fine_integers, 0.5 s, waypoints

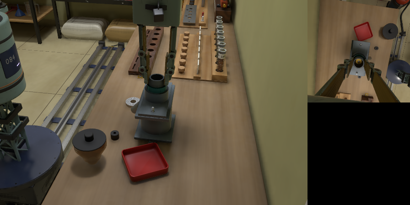R 830 -315 201, 0 0 -100, -100 -2 0, 45. Camera 940 -1075 637, -13 81 -57, 99 16 1
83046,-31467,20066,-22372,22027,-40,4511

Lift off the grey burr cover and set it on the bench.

83402,-31030,25733,-22389,22044,-3,3564
